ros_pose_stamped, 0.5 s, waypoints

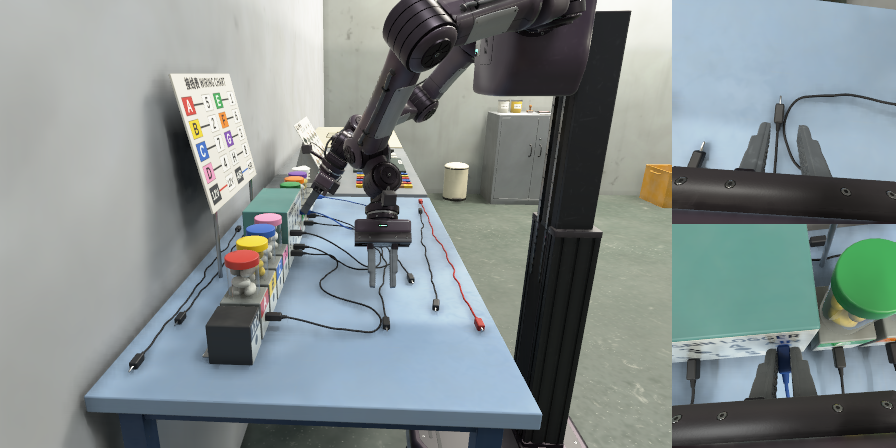R 573 -87 100, 54 0 -84, 0 -100 0, 13. L 369 337 77, -1 54 -84, 100 2 0, 28. Base. Camera 407 1150 462, 6 -95 -31, -100 -6 0
right_pose: {position: {x: 0.5728, y: -0.0867, z: 0.1004}, orientation: {x: -0.960, y: 0.000, z: -0.282, w: 0.000}}
right_gripper: {position: 0.0129}
left_pose: {position: {x: 0.3688, y: 0.3374, z: 0.0770}, orientation: {x: -0.670, y: -0.686, z: -0.198, w: 0.203}}
left_gripper: {position: 0.0281}
base: {forward: 0.0000, left: 0.0000, turn_left: 0.000}

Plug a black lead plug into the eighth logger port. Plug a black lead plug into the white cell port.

right_pose: {position: {x: 0.5707, y: -0.0873, z: 0.1017}, orientation: {x: -0.960, y: 0.000, z: -0.281, w: 0.000}}
right_gripper: {position: 0.0249}
left_pose: {position: {x: 0.3680, y: 0.3372, z: 0.0773}, orientation: {x: -0.670, y: -0.686, z: -0.199, w: 0.203}}
base: {forward: -0.0001, left: 0.0000, turn_left: 0.000}
